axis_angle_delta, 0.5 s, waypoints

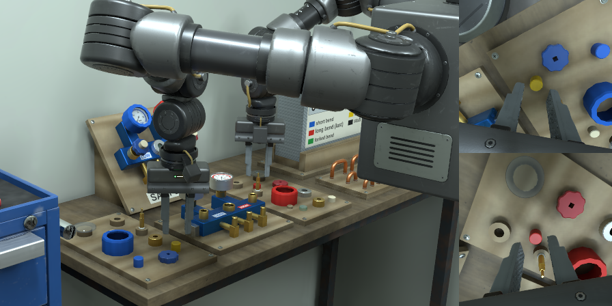R 535 -184 49, 0 0 -100, -84 -54 0, 31. L 469 197 48, 0 0 -100, 75 66 0, 30. Base. Camera -340 1237 595, 53 -79 -29, -82 -57 4

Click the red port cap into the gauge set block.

right position: 0.0 0.0 -3.2
left position: 0.0 0.0 0.0
base: 0.0 0.0 0.0
